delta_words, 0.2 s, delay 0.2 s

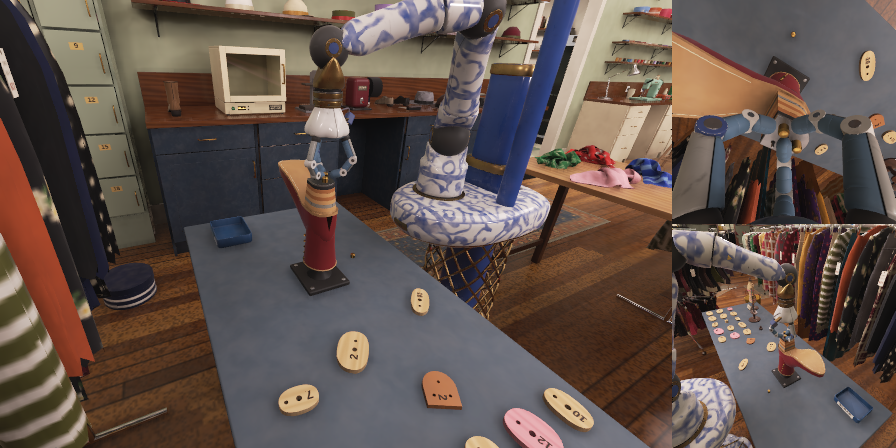R -13 236 687, 0 100 0, 46 0 -89, 20, tips 0 -18 133, 16 9 132, -15 9 132. Base. Camera 1257, 2 46 89, 100 -4 0

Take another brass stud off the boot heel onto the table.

R right 0 close 12t500508500i495497500m505497500 B500500500
